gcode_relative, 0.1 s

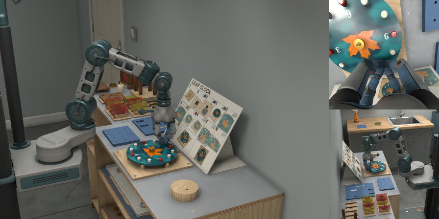R 516 -102 57, 0 0 -100, 85 52 0, 5, tips 0 -11 159, 12 0 159, 0 12 159, -12 0 159. Base. Camera -140 -1639 871, 37 85 -38, 92 -39 0

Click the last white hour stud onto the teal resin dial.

G91 G1 X0.0 Y0.0 Z0.0 A0.0 B0.0 C0.0 S0.4
M100 (thumb) 0.0 3.8 -1.4
M100 (index) -4.4 0.0 -2.0
M100 (middle) 0.0 -4.9 -2.1
M100 (ring) 1.5 0.0 -2.0
